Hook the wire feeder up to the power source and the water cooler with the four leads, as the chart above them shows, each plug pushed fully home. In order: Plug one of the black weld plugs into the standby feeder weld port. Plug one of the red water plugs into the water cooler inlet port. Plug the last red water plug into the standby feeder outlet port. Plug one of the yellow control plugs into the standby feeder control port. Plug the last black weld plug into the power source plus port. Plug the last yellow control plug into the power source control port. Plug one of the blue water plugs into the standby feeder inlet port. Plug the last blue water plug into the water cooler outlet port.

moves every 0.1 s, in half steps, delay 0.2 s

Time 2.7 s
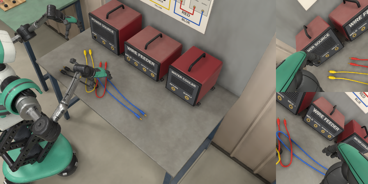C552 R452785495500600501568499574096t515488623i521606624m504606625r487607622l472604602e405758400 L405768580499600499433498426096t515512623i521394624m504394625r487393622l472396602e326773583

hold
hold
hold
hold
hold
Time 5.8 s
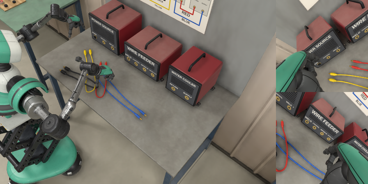C552 R455784497500600501566499575071t515488623i516604624m506544581r490540577l478539581e410758401 L407768581499600499434499425072t515512623i515395624m506456575r490460567l479461560e329773583

Rr500500498l500501494
Rr500500498
hold
Rl501500499
hold
R499500502
R499506506501500503500
R496516514504502505500e514518508
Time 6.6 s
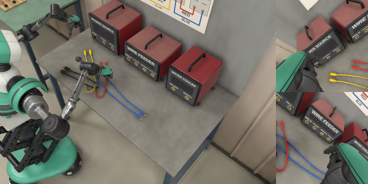C552 R455784498500600501566499575072t515488623i515606624m506544575r490540566l479539560e410758402 L407768581499600499434499425072t515512623i515395624m506456575r490460567l479461560e329773583

R493528528507502508500e524532514
R489538542509502512500e534544522
R483548557509502517500e542554531
R471554573511502518500e545560542
R458558589512500519500e550568552
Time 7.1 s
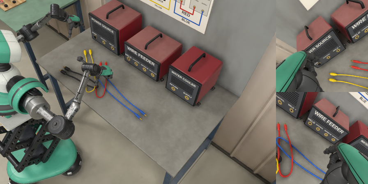C552 R453792506491599507567501574072t515488623i515606624m506544574r490540566l479539560e417767406 L407768581499600499434499425072t515512623i515395624m506456575r490460567l479461560e329773583

R443556601512498519500e550568566
R430550609511496518500e547566578
R414546616509494517500e544562592
R400540616510494515500e535556599
R390528614511492513500e528546599
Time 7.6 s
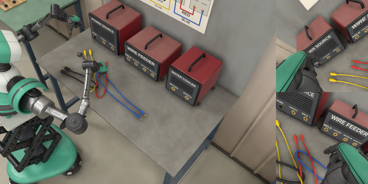C552 R437806532474596515565506576072t515488623i515606624m506544574r490540566l479539560e430784425 L407768581499600499434499425072t515512623i515395624m506456575r490460567l479461560e329773583

R382522603510490510500e520540602
R381514593508490507500e512530602
R388508578507490504500e506522594
R397502563507490504500e501516582
R410502547508492502500e496514567
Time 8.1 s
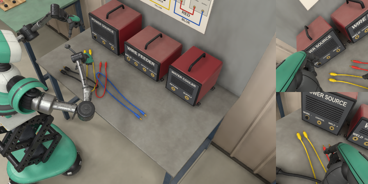C552 R405811560465592519557505582072t515488623i515606624m506544574r490540566l479539560e434793451 L407768581499600499434499425072t515512623i515395624m506456575r490460567l479461560e329773583

R429500535506494501500e495506553
R452498523e496502535
R473498510502498501500e499500518
hold
hold
